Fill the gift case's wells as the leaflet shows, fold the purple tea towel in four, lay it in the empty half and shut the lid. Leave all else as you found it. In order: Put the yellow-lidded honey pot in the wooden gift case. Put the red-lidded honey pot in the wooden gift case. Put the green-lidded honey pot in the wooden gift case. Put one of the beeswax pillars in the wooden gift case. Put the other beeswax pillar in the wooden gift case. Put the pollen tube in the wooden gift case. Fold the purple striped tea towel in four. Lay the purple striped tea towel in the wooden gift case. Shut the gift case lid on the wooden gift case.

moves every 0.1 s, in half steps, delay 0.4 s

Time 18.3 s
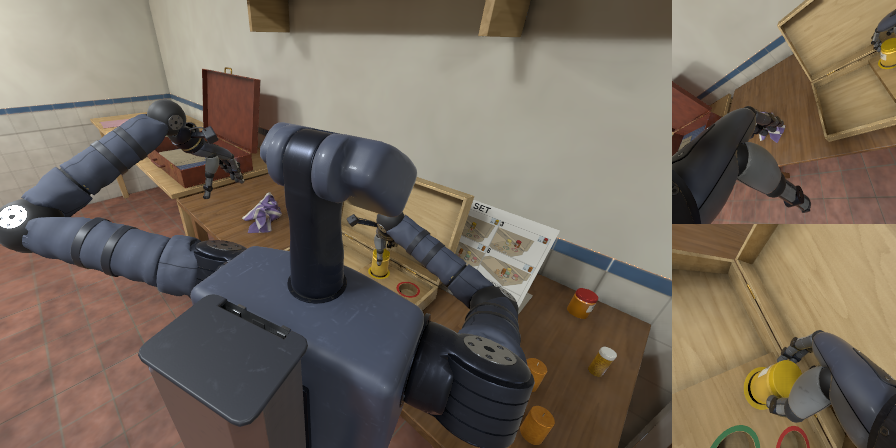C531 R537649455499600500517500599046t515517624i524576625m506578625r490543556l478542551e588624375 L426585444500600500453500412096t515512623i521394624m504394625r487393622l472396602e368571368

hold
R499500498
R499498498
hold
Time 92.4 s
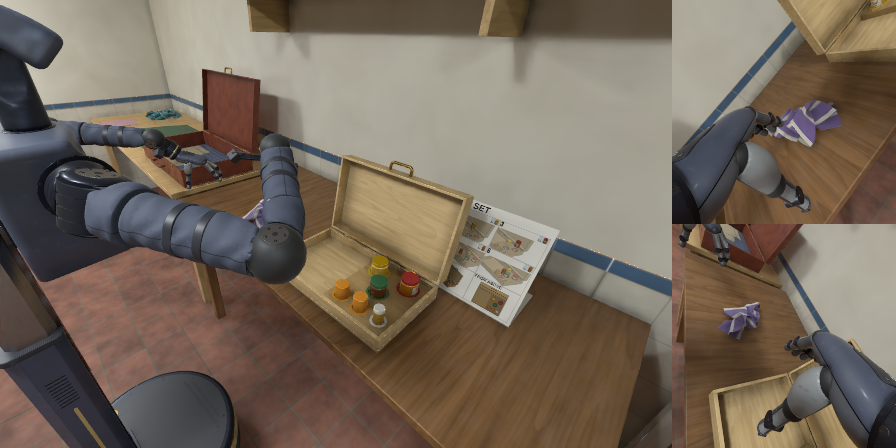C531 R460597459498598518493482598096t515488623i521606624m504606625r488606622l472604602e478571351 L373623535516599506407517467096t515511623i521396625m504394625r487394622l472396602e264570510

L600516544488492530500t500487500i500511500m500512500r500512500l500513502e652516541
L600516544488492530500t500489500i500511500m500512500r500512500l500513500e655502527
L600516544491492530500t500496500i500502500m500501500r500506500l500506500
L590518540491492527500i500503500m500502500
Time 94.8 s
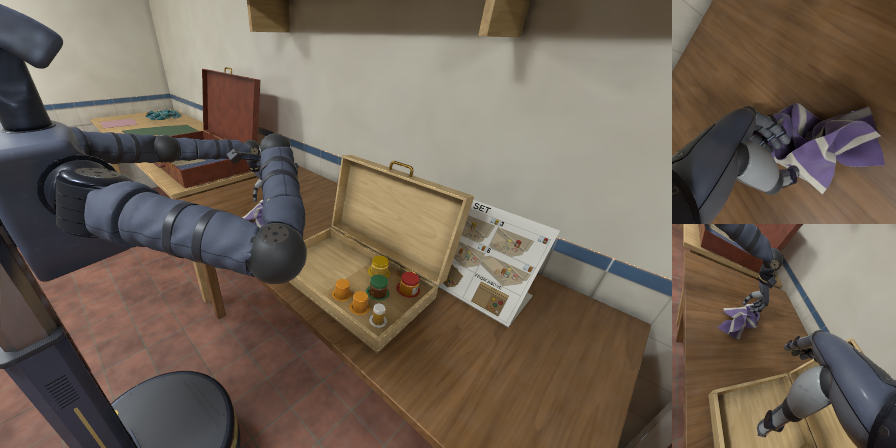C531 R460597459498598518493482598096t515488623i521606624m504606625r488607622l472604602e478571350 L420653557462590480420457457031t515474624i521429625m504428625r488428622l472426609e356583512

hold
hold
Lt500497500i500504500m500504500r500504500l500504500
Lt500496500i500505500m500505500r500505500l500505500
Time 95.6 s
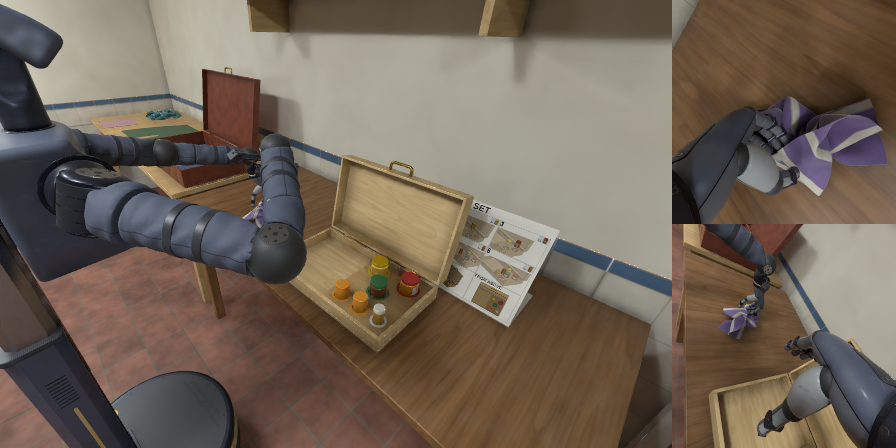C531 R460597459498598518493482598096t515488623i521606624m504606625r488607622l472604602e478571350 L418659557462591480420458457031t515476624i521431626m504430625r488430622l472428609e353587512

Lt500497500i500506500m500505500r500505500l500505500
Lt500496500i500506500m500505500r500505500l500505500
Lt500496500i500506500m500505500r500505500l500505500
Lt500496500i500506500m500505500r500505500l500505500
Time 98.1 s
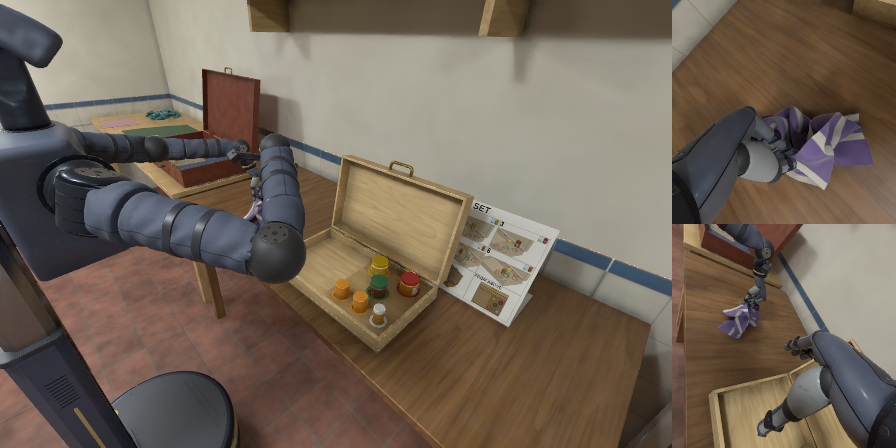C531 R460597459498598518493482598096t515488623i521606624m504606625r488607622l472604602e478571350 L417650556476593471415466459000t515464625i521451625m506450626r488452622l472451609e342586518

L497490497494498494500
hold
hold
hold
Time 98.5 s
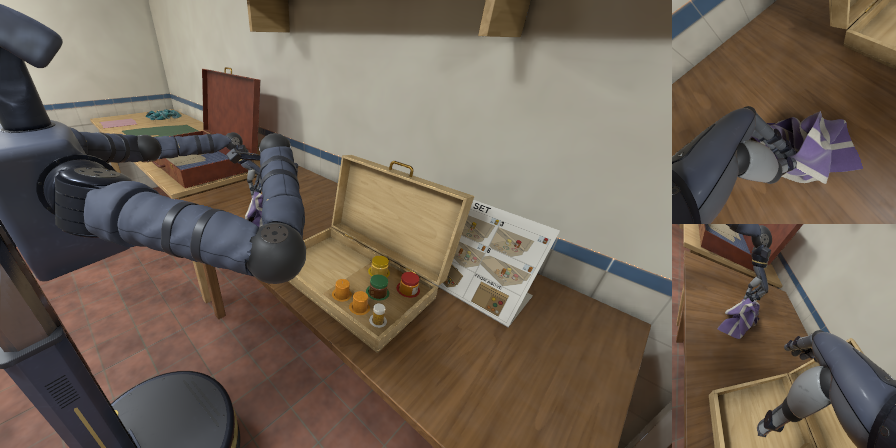C531 R460597459498598518493482598096t515488623i521606624m504606625r488607622l472604602e478571350 L416642555489592463412474461000t515464625i521451625m506450626r488452622l472451609e334586520

hold
hold
hold
hold
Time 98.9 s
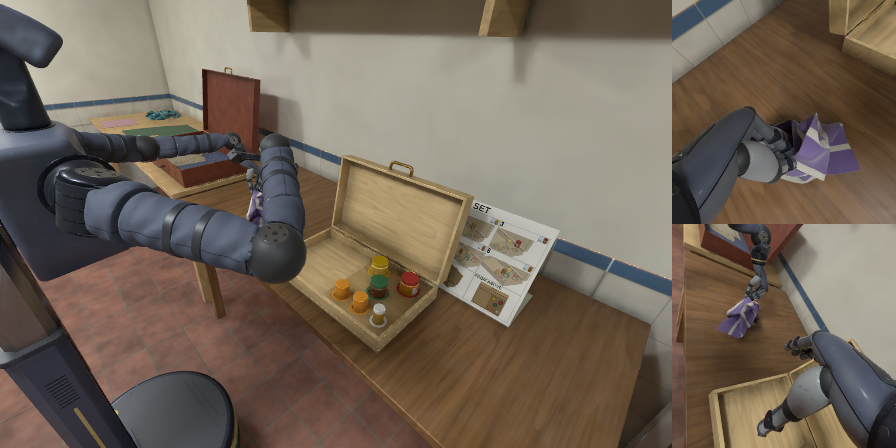C531 R460597459498598518493482598096t515488623i521606624m504606625r488607622l472604602e478571350 L416641555491592461411475461000t515464625i521451625m506450626r488452622l472451609e333586520

hold
hold
Rt500501500i500497501m500499500r500499500 L500496500501500499500
R497504500501504504500t500509501i500488501m500491500r500491500l501494504 L497480497503500497500
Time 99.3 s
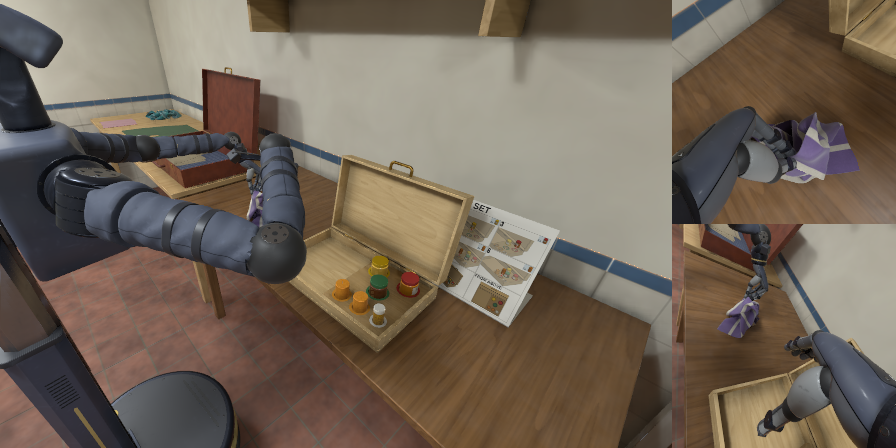C531 R460597459498598518493482598096t515488623i521606624m504606625r488607622l472604602e478571350 L416642555491592461411475461000t515464625i521451625m506450626r488452622l472451609e333586520

R494510503503510511500t500514501i500486501m500488500r500488500l501492505 L491462492507500496500
R492514503505516518500t500515501i500488500m500488500r500489500 L488438483510498493500
R489518503507520521500t500513500i500490500m500488500r500489500l500493503 L486418478511496491500
R489522503507522524500t500513500i500489500m500488500r500489500l500488503 L488408472514498488500e438468515
R489524503507524527500t500512500i500489500m500488500r500489500l500488502 L492406462515498487500
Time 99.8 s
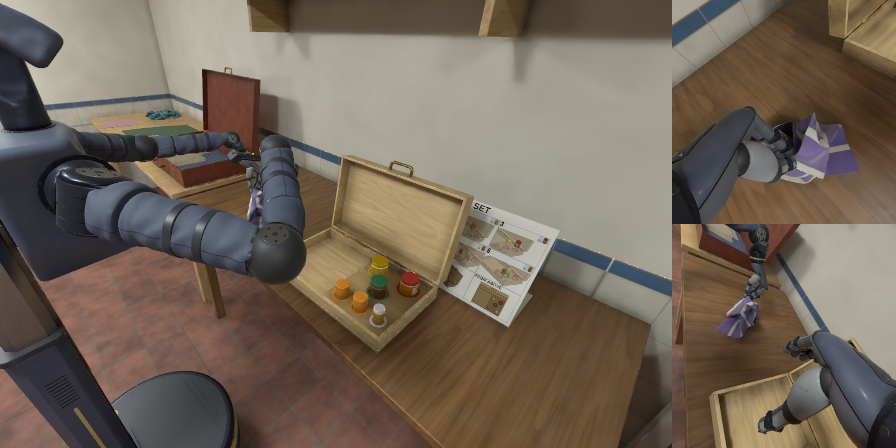C531 R460598460496598519496481598091t515493624i521597626m504601625r488601622l472601604e478571350 L415639555492593463411477461000t515464625i521451625m506450626r488452622l472451609e331586521

R489524506507524527500t500505500i500496500m500490500r500489500l500490500 L498408453515496487500
R489524506509524525500t500503500i500496500m500495500r500495500 L501410448514496488500
R487524504509524525500t500499500i500499500m501500500r500496500l499499499 L502412446514498488500
R486524503506524525500t500506499i500495499m500499499 L503414445515498487500
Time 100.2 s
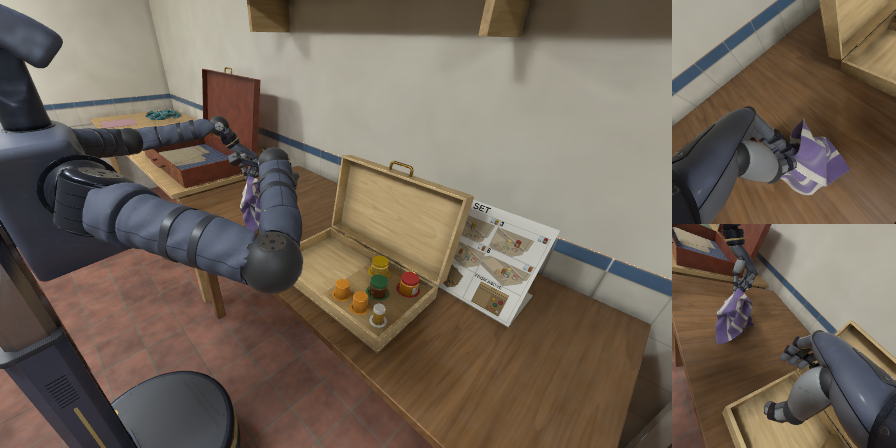C531 R457602461482595525515478596058t515511624i521583626m504585625r488586622l473586610e477573348 L413621550500596473410488457000t515464625i521451625m506450626r488452622l472451609e318581524

R487524504506524525500t500502500i500499500m500498500 L503414445515498487500
R487524504509522525500t500506500i500496500m500497500 L503414445515498487500
R487524504509522525500t500499500i500501500m500499500 L503414445515496487500e501466504
R487524504507524527500t500499500 L503414445515496487500e504462504
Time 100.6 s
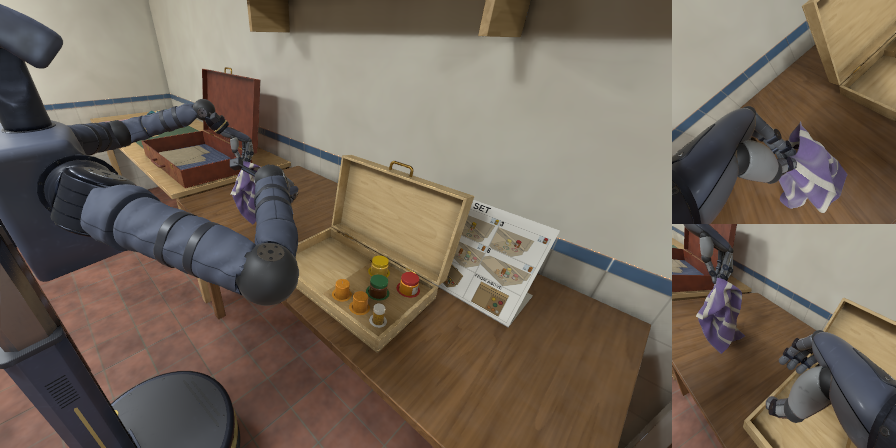C531 R454607462471589534534477591049t515515624i521578626m504578625r488579622l473579609e475576345 L414603540509598484411501454000t515464625i521451625m506450626r488453622l472451609e310575526

R485524504507524527500 L505414443515498487500
R485526504507524527500 L505414443515498487500
R487526504507524527500 L505416446517496488500
R487524504509524525500 L505416446517496488500
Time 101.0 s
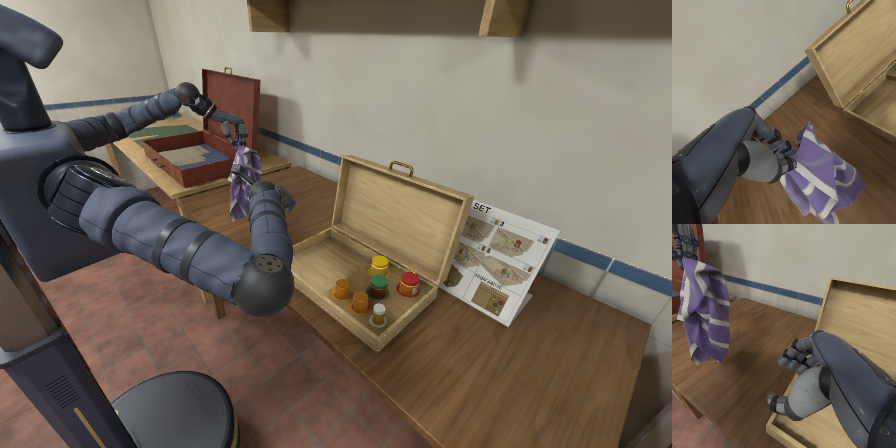C531 R451612464460579546556482580042t515519624i521575625m504576625r488578622l472580609e474581343 L415582527521598498414518453000t515464625i521451625m506450626r488453622l472451609e309569526

R487522504506522523500 L503424450514498488500
R487520504505520521500 L502436458513498490500
R490516504504514515500 L502452469510498493500
R493510502503510508500 L503468480506500494500
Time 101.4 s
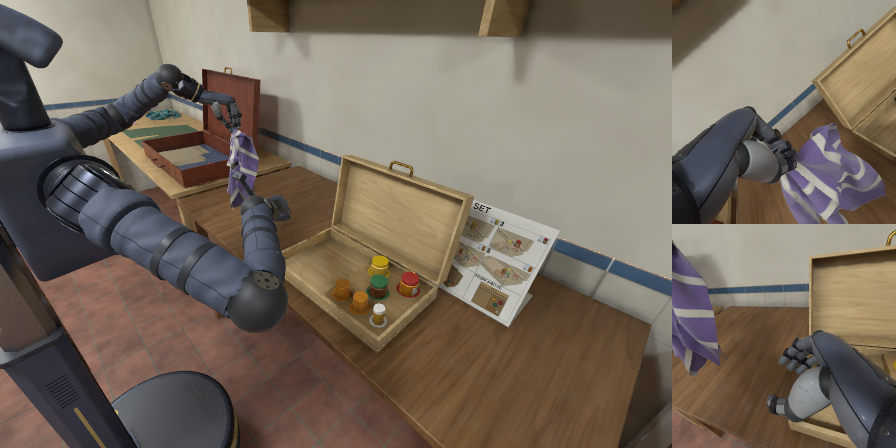C531 R447617465454567558573491568044t515517624i521577625m504577625r488578622l472580609e471589342 L416562515530595511417532454000t515464625i521451625m506450626r488453622l472451609e313561527

R499504501501506504500 L501484490
R499502501
hold
hold
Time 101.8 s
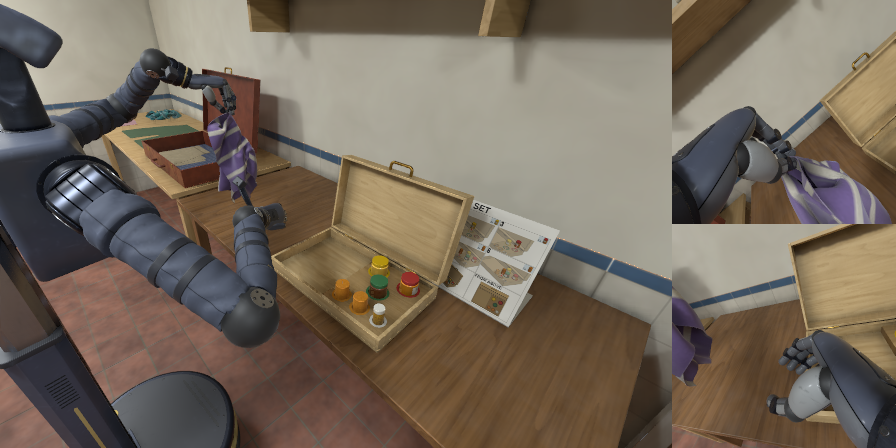C531 R445621466454558567582499557044t515517624i521577625m504577625r488578622l472580609e467597342 L417549507537591520421542456000t515464625i521451625m506450626r488453622l472451609e320554526

hold
hold
hold
hold
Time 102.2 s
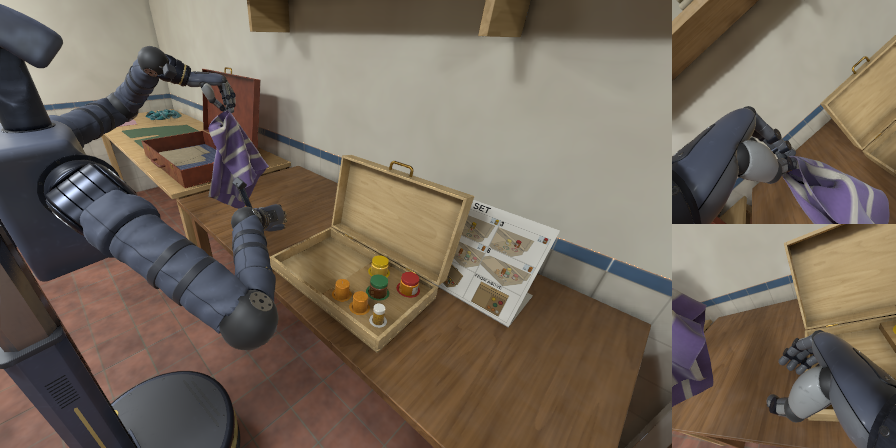C531 R445621467454557568583500556044t515517624i521577625m504577625r488578622l472580609e466599342 L417548506537591520421542456000t515464625i521451625m506450626r488453622l472451609e321553526

hold
hold
hold
hold
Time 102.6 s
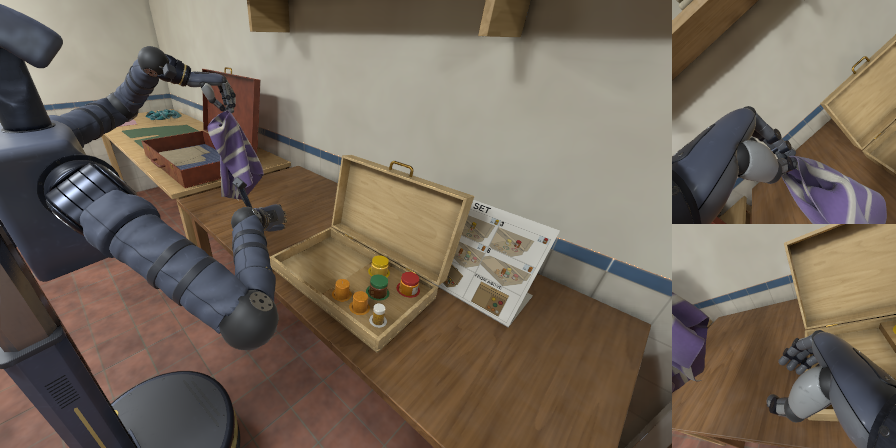C531 R445621467454557568583500556044t515517624i521577625m504577625r488578622l472580609e466599342 L417548506537591520421542456000t515464625i521451625m506450626r488453622l472451609e321553526

hold
hold
hold
hold
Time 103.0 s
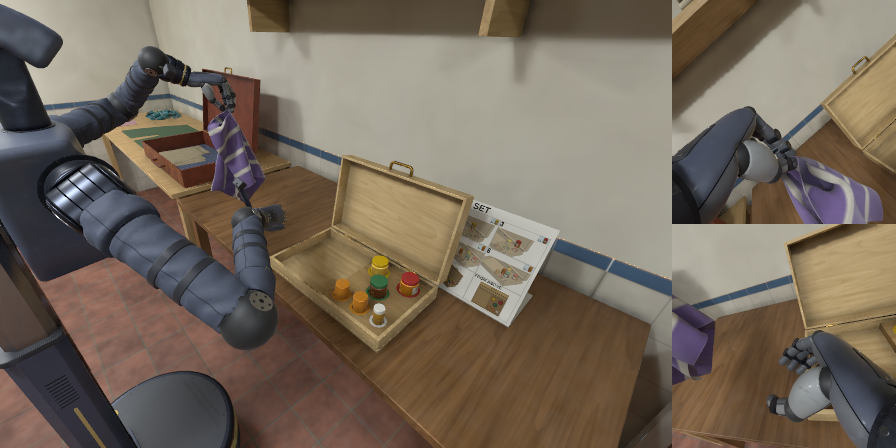C531 R445621467454557568583500556044t515517624i521577625m504577625r488578622l472580609e466599342 L417548506537591520421542456000t515464625i521451625m506450626r488453622l472451609e321553526

hold
hold
hold
hold
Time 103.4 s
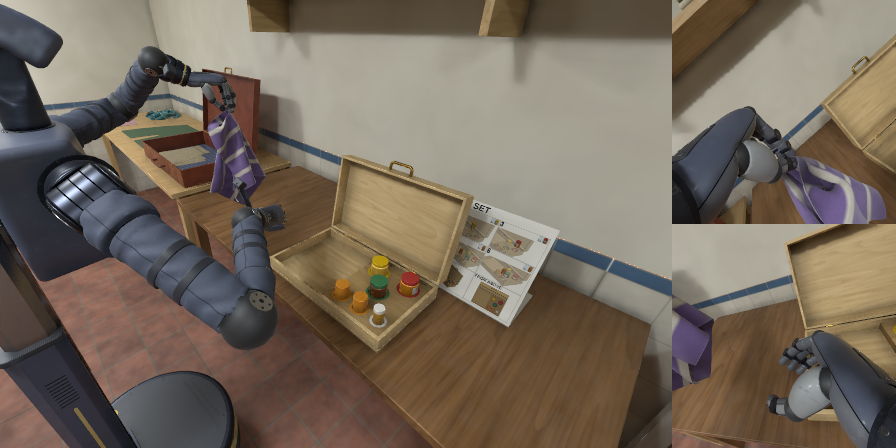C531 R445621467454557568583500556044t515517624i521577625m504577625r488578622l472580609e466599342 L417548506537591520421542456000t515464625i521451625m506450626r488453622l472451609e321553526

hold
hold
hold
hold
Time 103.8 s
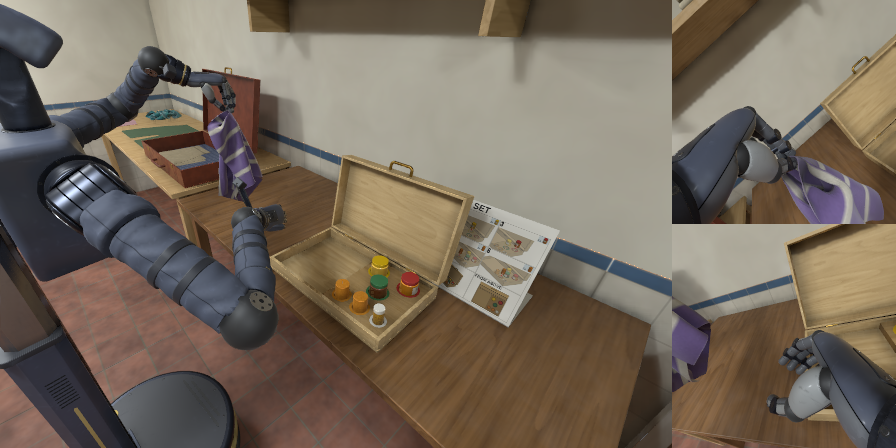C531 R445621467454557568583500556044t515517624i521577625m504577625r488578622l472580609e466599342 L417548506537591520421542456000t515464625i521451625m506450626r488453622l472451609e321553526

hold
hold
hold
hold
